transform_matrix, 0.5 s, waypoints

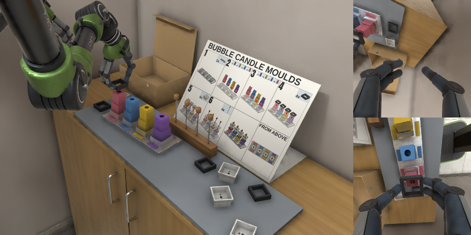R 535 87 153, 0 -1 -100, -99 13 0, 41, tips 0 -29 145, 12 29 146, -12 29 146. L 479 303 261, 53 1 -85, -12 99 -6, 39, tips 0 29 146, 12 -27 146, -12 -27 147. Base. Camera -136 -716 678, 65 54 -54, 65 -76 3
right matrix: -0.130 -0.992 -0.004 0.535 -0.992 0.130 -0.007 0.087 0.008 0.003 -1.000 0.153; gripper: 0.041; thumb: 0.000 -0.029 0.145; index: 0.012 0.029 0.146; middle: -0.012 0.029 0.146
left matrix: -0.842 -0.117 0.526 0.479 -0.132 0.991 0.009 0.303 -0.522 -0.062 -0.851 0.261; gripper: 0.039; thumb: 0.000 0.029 0.146; index: 0.012 -0.027 0.146; middle: -0.012 -0.027 0.147
base: 0.000 0.000 0.000

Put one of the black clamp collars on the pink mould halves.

right matrix: -0.081 -0.997 -0.005 0.536 -0.997 0.081 0.002 0.091 -0.001 0.005 -1.000 0.139; gripper: 0.026; thumb: 0.000 -0.020 0.143; index: 0.012 0.021 0.144; middle: -0.012 0.022 0.144
left matrix: -0.842 -0.117 0.526 0.479 -0.132 0.991 0.009 0.303 -0.523 -0.061 -0.850 0.261; middle: -0.012 -0.027 0.146
